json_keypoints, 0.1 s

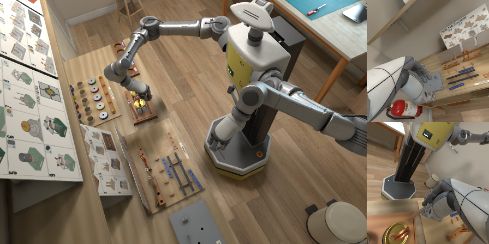R 605 -155 1034, 0 0 -100, -78 62 0, 7, tips 17 39 135, 26 61 136, 7 64 136, -11 43 71. L 426 362 1254, 0 0 -100, -96 -26 0, 35, tips 14 -25 134, 26 -77 136, 7 -77 135, -11 -43 71. Base. Camera 657 691 2061, -15 -50 -85, -91 41 -8
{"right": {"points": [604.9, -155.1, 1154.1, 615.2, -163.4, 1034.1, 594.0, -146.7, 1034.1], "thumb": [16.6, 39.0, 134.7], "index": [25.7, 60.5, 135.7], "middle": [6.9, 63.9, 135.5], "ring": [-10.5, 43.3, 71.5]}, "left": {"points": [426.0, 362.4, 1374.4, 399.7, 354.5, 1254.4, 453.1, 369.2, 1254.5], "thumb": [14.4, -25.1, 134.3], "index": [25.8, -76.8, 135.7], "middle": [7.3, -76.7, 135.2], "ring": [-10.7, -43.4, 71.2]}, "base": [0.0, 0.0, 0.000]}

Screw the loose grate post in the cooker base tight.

{"right": {"points": [604.7, -155.4, 1153.6, 609.0, -164.4, 1033.6, 600.3, -146.4, 1033.6], "thumb": [17.6, 52.6, 130.5], "index": [24.7, 54.9, 133.2], "middle": [6.4, 57.7, 132.9], "ring": [-10.5, 43.3, 68.5]}, "left": {"points": [426.2, 362.6, 1374.3, 400.0, 354.8, 1254.3, 453.1, 369.4, 1254.3], "thumb": [13.8, -25.1, 134.3], "index": [25.8, -75.9, 135.6], "ring": [-10.6, -43.4, 71.3]}, "base": [-0.1, 0.0, 0.000]}
